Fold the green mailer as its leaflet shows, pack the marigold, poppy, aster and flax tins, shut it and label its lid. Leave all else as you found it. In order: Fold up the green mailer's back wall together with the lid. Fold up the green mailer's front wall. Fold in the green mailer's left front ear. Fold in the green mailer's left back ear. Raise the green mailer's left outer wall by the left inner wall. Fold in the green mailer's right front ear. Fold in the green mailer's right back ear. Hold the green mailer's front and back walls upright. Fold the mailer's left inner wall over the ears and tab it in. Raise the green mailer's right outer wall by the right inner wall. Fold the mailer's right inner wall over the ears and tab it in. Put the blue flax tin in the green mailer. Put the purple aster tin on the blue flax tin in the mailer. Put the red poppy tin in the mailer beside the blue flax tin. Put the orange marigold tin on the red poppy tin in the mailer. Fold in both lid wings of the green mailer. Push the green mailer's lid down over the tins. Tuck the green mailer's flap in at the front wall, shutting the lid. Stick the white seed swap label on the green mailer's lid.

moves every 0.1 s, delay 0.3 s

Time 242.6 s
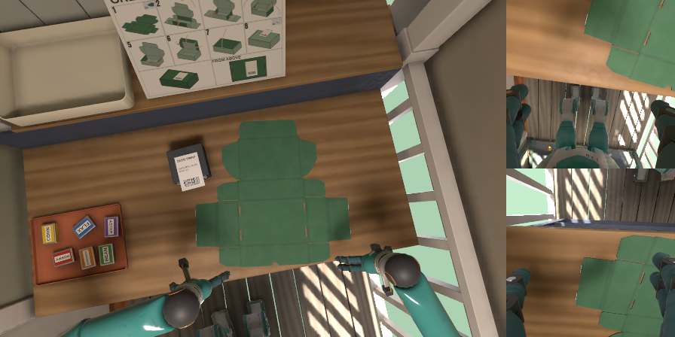C582 R586737220501600499404500473126t500425646i512574647m488574647e619695155 L468724204501600499596500527126t500575645i512426647m488426647e401679173

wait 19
R500497500 L500497500
R500491500e501500502 L500491500e501500503
R500483500501500500500e502496503 L500483499501500500500e501497504
R500477500e501489502 L500477499e502489502
R501473499e500486503 L500473499e504485500
R501473499500500500500e500485503 L500474500e504484499
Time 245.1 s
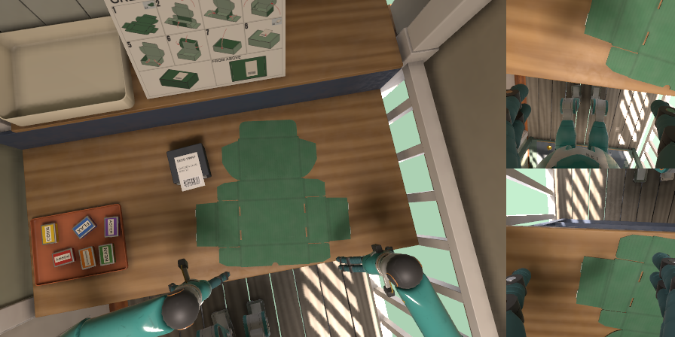C582 R586732220500600500404500473126t500425646i512574647m488574647e619694156 L468718203501600500596499527126t500575645i512426647m488426647e401678174

R500476500e500483501 L500476500e504482498
R500481500e500482500 L500480500e503483498
R500481499e500481499 L500481500e503483498
R500480500e500479499 L500480500e503483497
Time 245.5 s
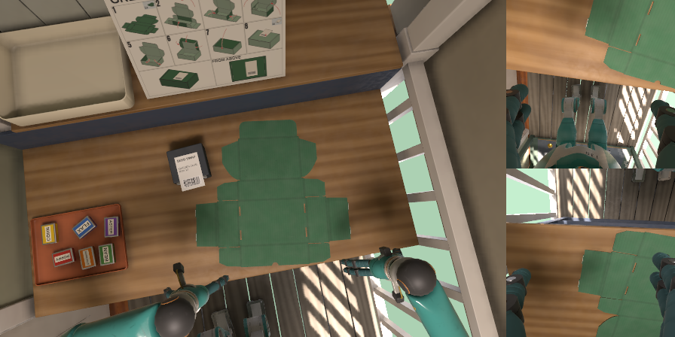C582 R586721220500600500404500473126t500425646i512574647m488574647e619687157 L468708203501600500596499527126t500575645i512426647m488426647e403671173

R500480500e500478499 L500481500e503482496
R500482500e500476498 L500483500e503482496
R500487500e500473496 L500488501e502485495
R500496501499500500500 L500496501499500500500e501495498
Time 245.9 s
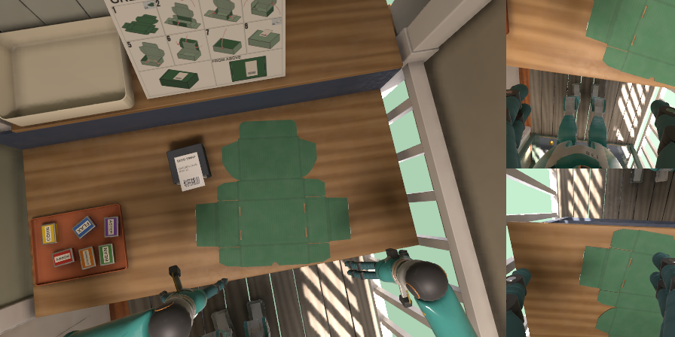C582 R586712219500600500404500473126t500425646i512574647m488574647e619678157 L468698203501600500596499527126t500575645i512426647m488426647e404663172

L500502501
L500504501
hold
hold
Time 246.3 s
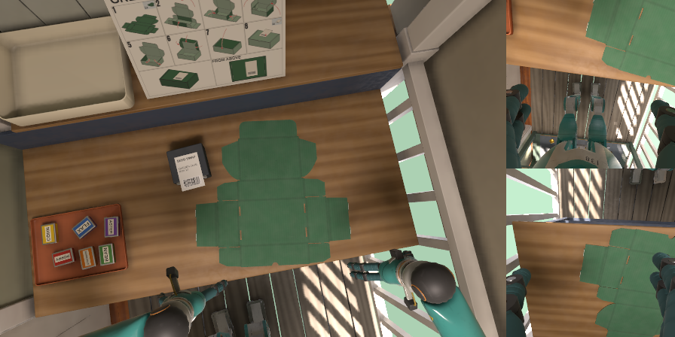C582 R586710219500600499404500473126t500425646i512574647m488574647e619670156 L468697204501600499596500527126t500575645i512426647m488426647e404660171

R500499500
hold
R501501501
R501502502501498501500e501505501
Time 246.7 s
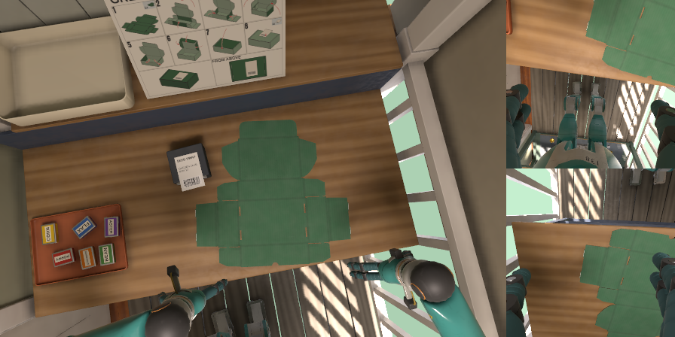C582 R586710220500600499404500473126t500425646i512574647m488574647e619671156 L468697204501600499596500527126t500575645i512426647m488426647e404660171

R502504504501496503500e502509501
R503506506502494504500e502508500
R503508507502493504500e503510498
R503510509503491505500e503514500
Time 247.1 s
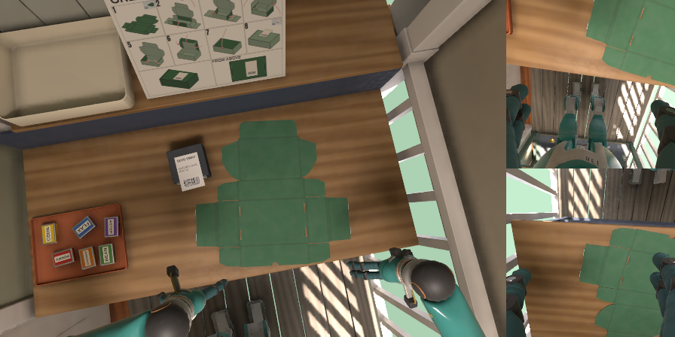C582 R587711221497600500405497469126t500425646i512574647m488574647e619673156 L468697204501600499596500527126t500575645i512426647m488426647e404660171

R502512511504489506500e502514502
R501514513505488506500e502516502
R500517515505486507500e501520505
R498519517506484508500e500522507
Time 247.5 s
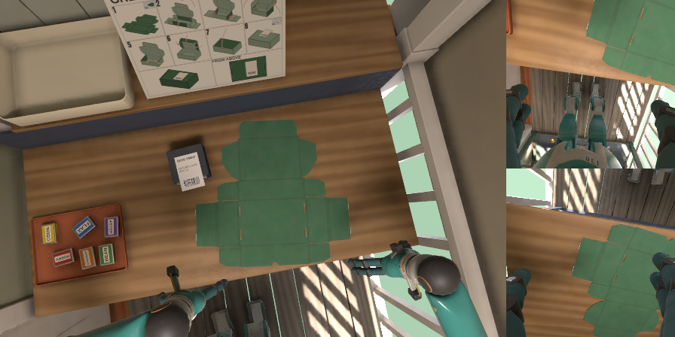C582 R588716225489599504411492455126t500425646i512574647m488574647e620678156 L468697204501600499596500527126t500575645i512426647m488426647e404660171

R494521519507483507500e499523507 Le500501500
R490523521509481507500e497525509
R485525524510479507500e494525514
R480527525510478507500e492526516
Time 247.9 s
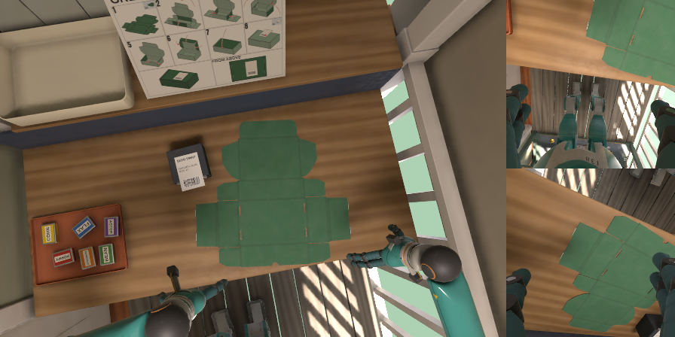C582 R585725233476597508426488433126t500425646i512574647m488574647e620687159 L468696204501600499596500527126t500575645i512426647m488426647e404660171

R474526527511476506500
R468525528513474505500
R462523529515473505500e483522524
R456523529515472504500e480518526
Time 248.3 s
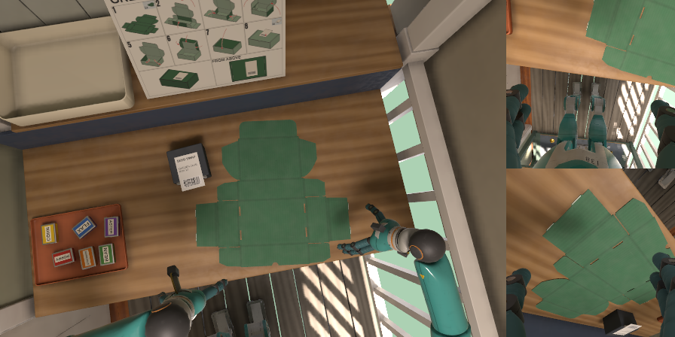C582 R574737245463592512456493411126t500425646i512574647m488574647e616698166 L468697204501600499596500527126t500575645i512426647m488426647e404661172

R450521529516471502500e476515528
R445518527517470500500e473513530
R441515525518470499500e471509530
R439512522518470498500e469505530
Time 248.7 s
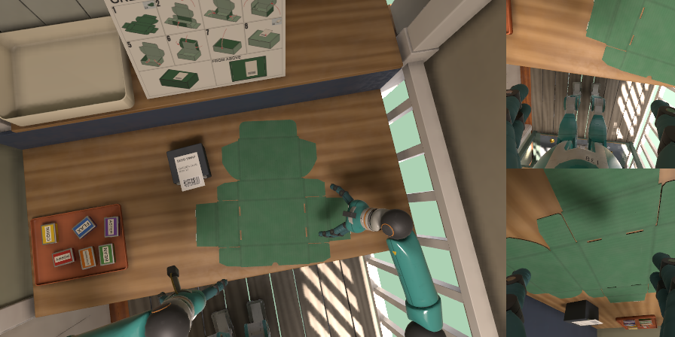C582 R556746256453587513493511401126t500425646i512574647m488574647e607707178 L468696204500600499596500527126t500575645i512426647m488426647e404660171

R438506519518470496500e466500530
R437505515518470494500e465497529
R437502513518470493500e464493527
R441499511518471493500e464490524
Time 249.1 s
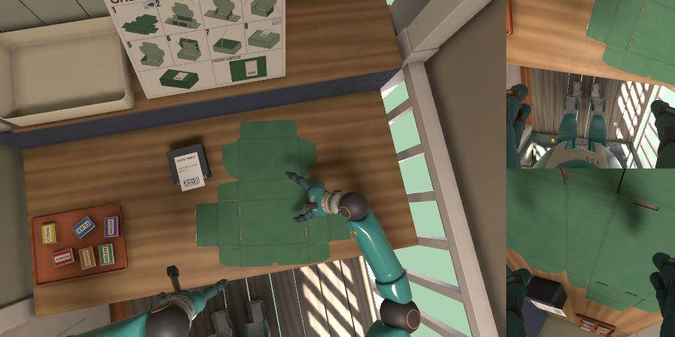C582 R529751265449585512538535414126t500425646i512574647m488574647e593709191 L468696204500600499596500527126t500575645i512426647m488426647e404660171

R444494509518472492500e465486521
R448493507518474491500e466484519
R452492505518475491500e468483517
R456489505517476491500e470482513
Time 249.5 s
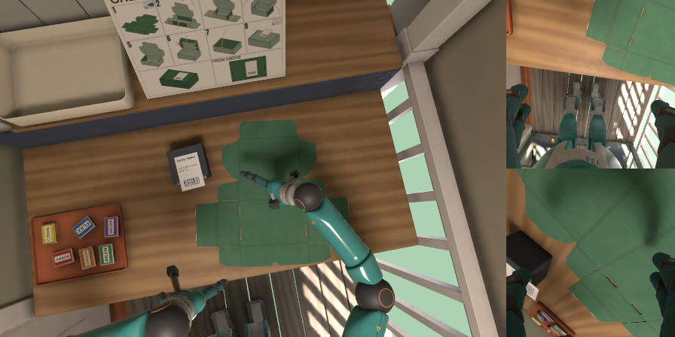C582 R503750270453587514574547452126t500425646i512574647m488574647e576704202 L468696204501600499596500527126t500575645i512426647m488426647e404660171

R462489504516478490500e471482511
R466488504515480491500e474481509
R471489503514482492500e477482507
R475489503512485492500e480484504
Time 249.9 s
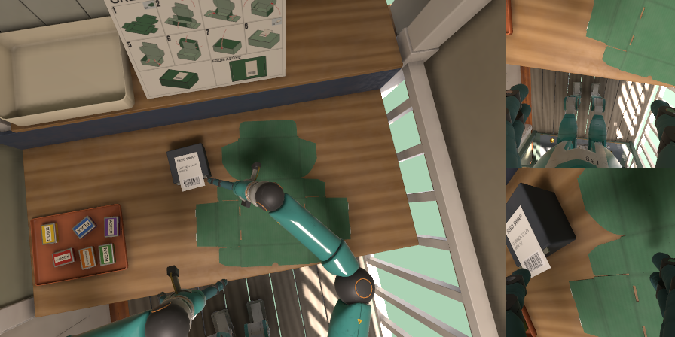C582 R484746272459589520590543494126t500425646i512574647m488574647e562697208 L468697204501600499596500527126t500575645i512426647m488426647e404660171

R480489503511487493500e482486504
R484492502509489494500e486489503
R488492502507492495500e489490502
R491494501505494497500e492493501
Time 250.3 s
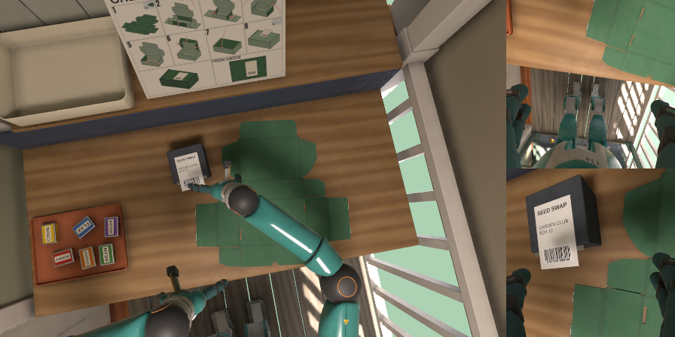C582 R473741274464589528592530524126t500425646i512574647m488574647e553690211 L468697204501600499596500527126t500575645i512426647m488426647e404660171

R495496500503496498500
R498498500
R500501500
hold
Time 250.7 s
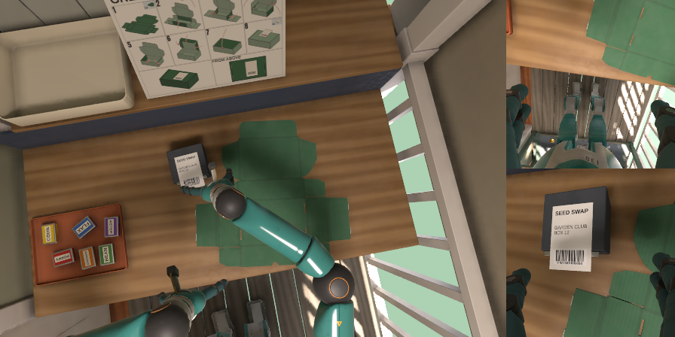C582 R469738274466589532591522536126t500425646i512574647m488574647e549686211 L468696204501600499596500527126t500575645i512426647m488426647e404660171

hold
L489507507498487499500e491495495
L479515515496473498500e484498493
L474518518496468497500e483504495
L475518517496468497500
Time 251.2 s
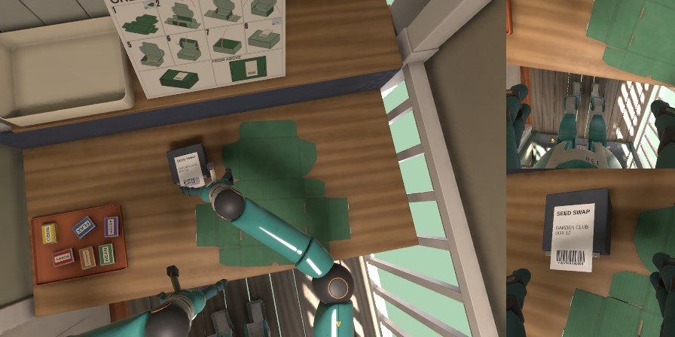C582 R469739274466589532591522536126t500425646i512574647m488574647e549686211 L467698205501600498594500534126t500575645i512426647m488426647e403659171

L475517517496468498500
L476515517496468498500
L476516516496468497500
L475517516497469498500
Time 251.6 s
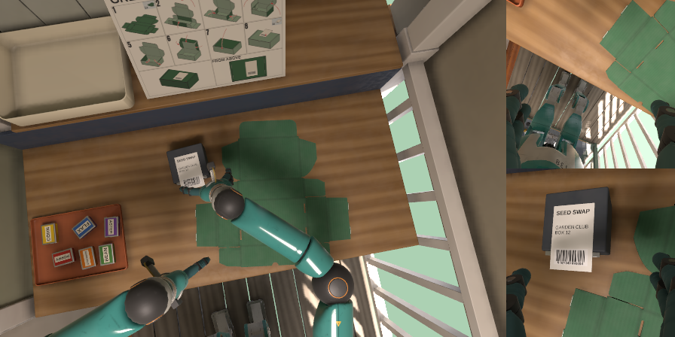C582 R469739274466589531591522536126t500425646i512574647m488574647e549687211 L457705211506600494571500570126t500575645i512426647m488426647e396662168

L475517516497469498500
L476516516496468498500
L476516516496468497500
L476517516497469497500
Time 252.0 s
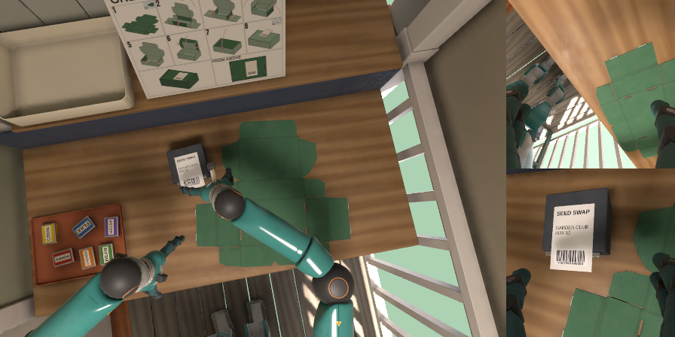C582 R469739274466589532591522536126t500425646i512574647m488574647e549687211 L445713219514599493525504597126t500575645i512426647m488426647e390667167

L475517516499469497500
L475516516501469496500
L476516515502469496500
L476517515502468496500
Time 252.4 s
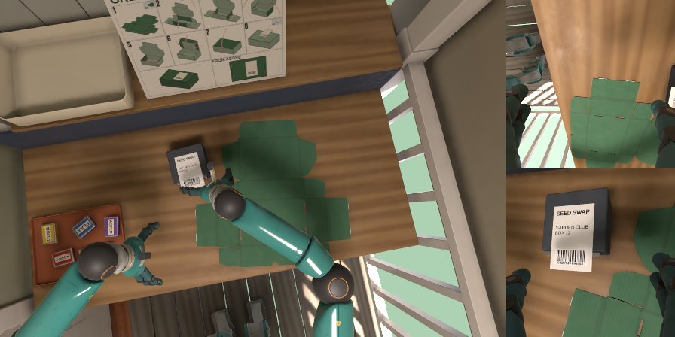C582 R469739274466589531591522536126t500425646i512574647m488574647e549687211 L435720226522598496477509597126t500575645i512426647m488426647e385671164

L476516515502468495500
L476516515503469495500
L476517515503468496500
L477516515502468496500
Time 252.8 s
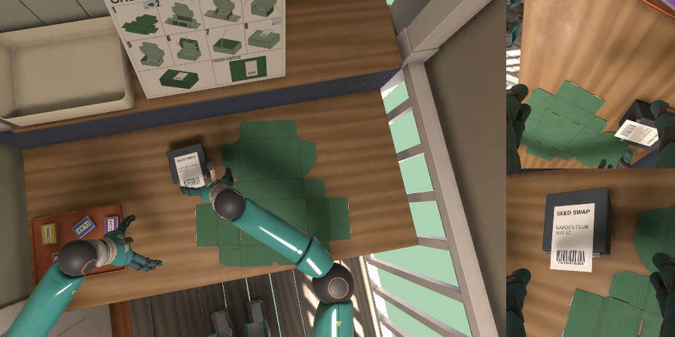C582 R469739274466589531591522536126t500425646i512574647m488574647e549687211 L424727234527596510435510575126t500575645i512426647m488426647e377675159

L477516516502468495500
L477517516502469495500
L476517515502469496500
L478515514502470496500
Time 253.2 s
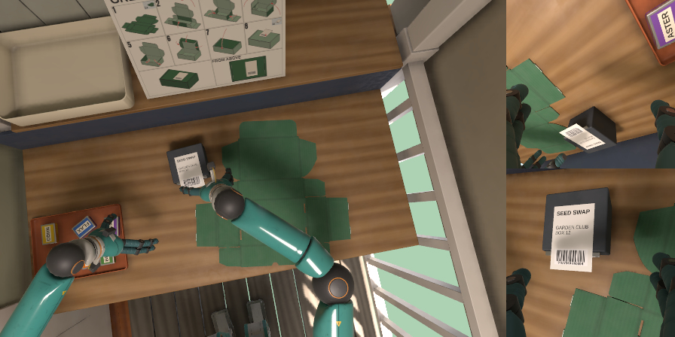C582 R469739274466589531591522536126t500425646i512574647m488574647e549687211 L415733240524594524410512542126t500575645i512426647m488426647e373678156

L487509509502481497500
L496503503
hold
hold
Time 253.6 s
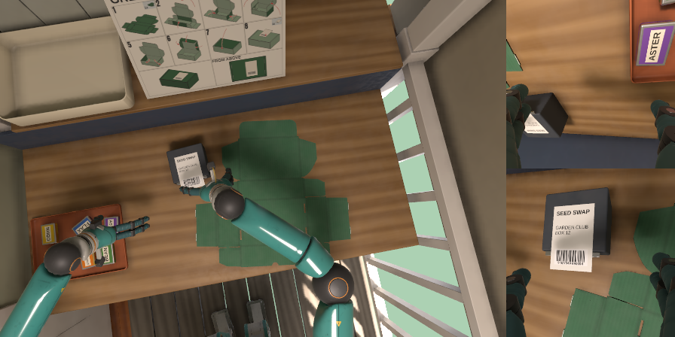C582 R469739274466589531591522536126t500425646i512574647m488574647e549687211 L405740246517592536402518500126t500575645i512426647m488426647e371681154

hold
hold
B499497497
B498491491
B497484484
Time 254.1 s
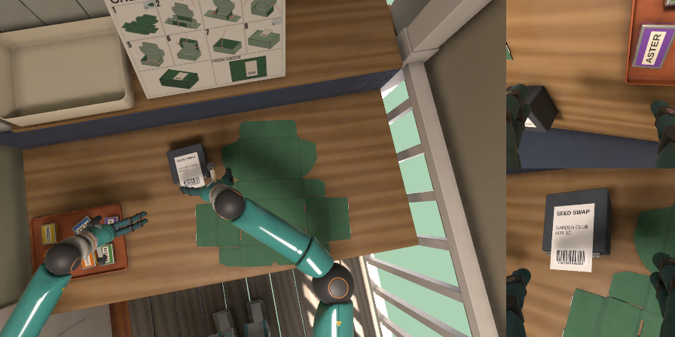C582 R469739274466589531591522536126t500425646i512574647m488574647e549687211 L405740247517591537402519498126t500575645i512426647m488426647e371681154

B495478478
B494473473
B493470470
B493467467
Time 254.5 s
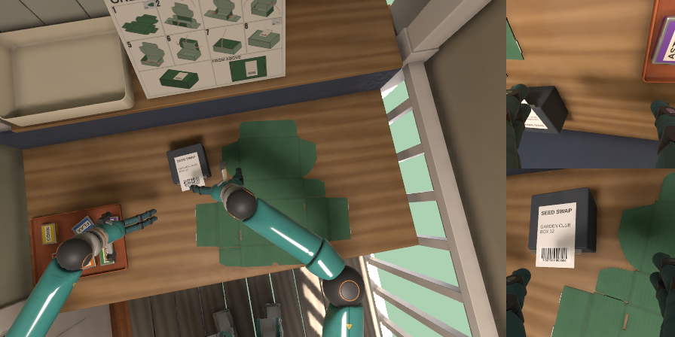C582 R486739276468589533593522531126t500425646i512574647m488574647e560687209 L421741252519592536402519504126t500575645i512426647m488426647e380681160

B492466466
B492466466
B492468467
B493470470
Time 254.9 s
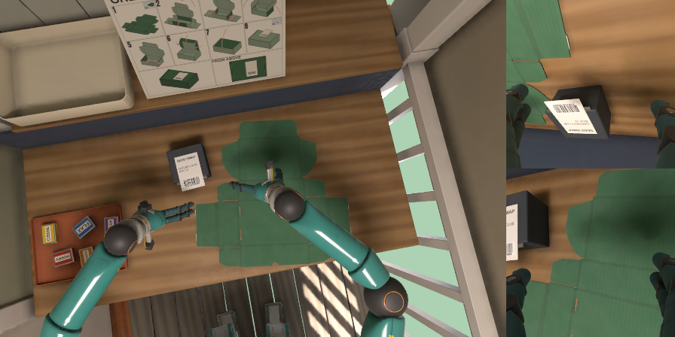C582 R515739276471589536595522522126t500425646i512574647m488574647e586687202 L448741258522592534403519512126t500575645i512426647m488426647e401681171

B494474474
B495479478
L499500500500500500500 B497484483
B498490490
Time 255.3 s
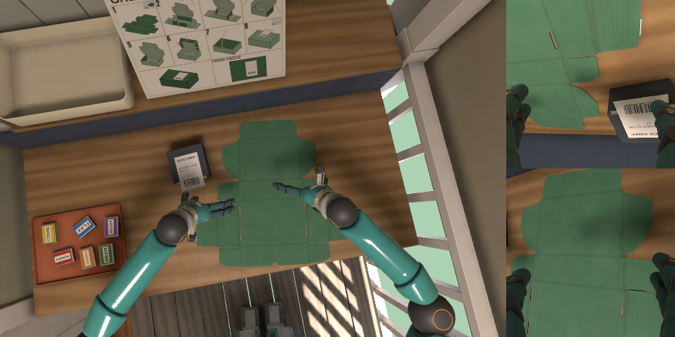C582 R545739273474589539597522514126t500425646i512574647m488574647e609687193 L477740261524592532404518521126t500575645i512426647m488426647e422681179

hold
hold
R498503500 L498504500 B500500500
R499521501 L498520501
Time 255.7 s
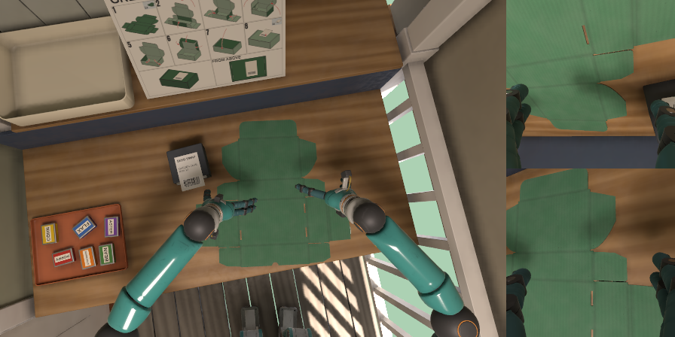C582 R557739271475589539597522510126t500425646i512574647m488574647e617687189 L488740262525592531405518525126t500575645i512426647m488426647e430681182

R500541501 L498538501
R497549502 L496548501500499500500
R495546502500499500500 L495546501
R497538499 L497537499
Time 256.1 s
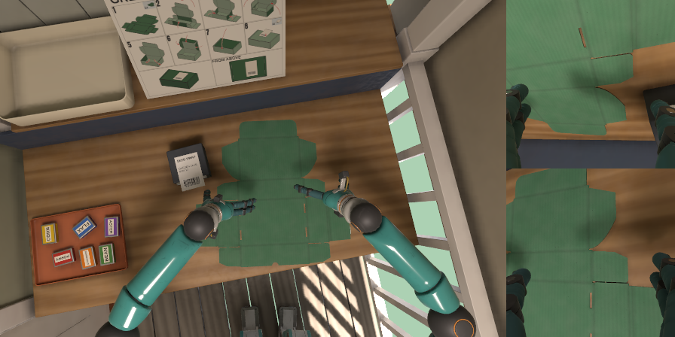C582 R556748272476589539597522510126t500425646i512574647m488574647e616691189 L487749262525592531405518525126t500575645i512426647m488426647e430685182

R498528495 L502527495
R494515487 L508514488
R492506479 L511505481
R499505474 L513503479
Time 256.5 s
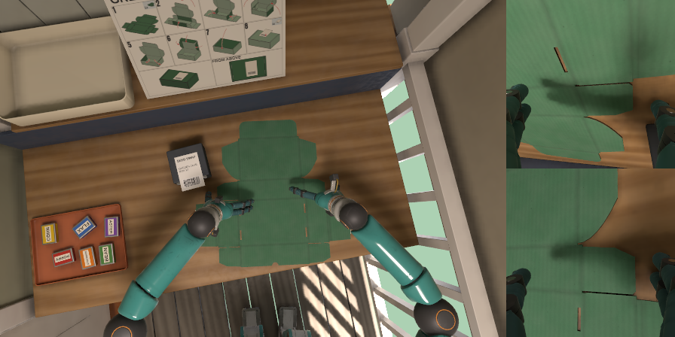C582 R554764271475589539597522511126t500425646i512574647m488574646e614700189 L486765261525592531405518524126t500575645i512426647m488426647e431693182

R508505474m500496502 L514503480t500497501
R513504474m500496502 L514502480t500496502
R514505473m500497501 L514502480t500495502
R515505472m500498501 L514502480t500494503e498495499
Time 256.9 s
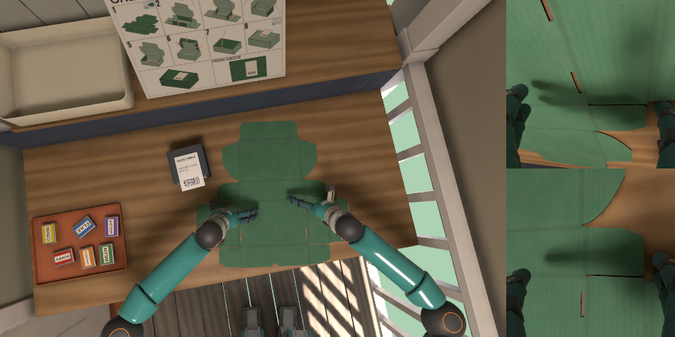C582 R554765262476589540597521512126t500425646i512574647m488576646e621699187 L491766254524592532404517524126t500579644i512426647m488426647e429692181

R514505474 L512502482t500493503
R511505485
R507505497 L501502498t500493503
Rm500502499 L499502501t500493503
